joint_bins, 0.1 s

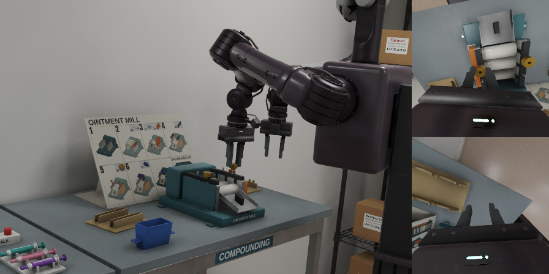R joints 125 62 -132 104 -76 12 19, 459 -358 152, 0 0 -100, -95 -32 0, 40. L joints 111 -4 -112 82 -69 23 151, 463 -75 158, 0 0 -100, 43 90 0, 24. Torso joints 803. Base. Camera -427 1528 549, 52 -84 -17, -84 -54 8

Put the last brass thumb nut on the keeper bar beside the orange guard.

128 128 128 128 128 128 128 92 128 128 128 128 128 128 128 41 128 128 128 128
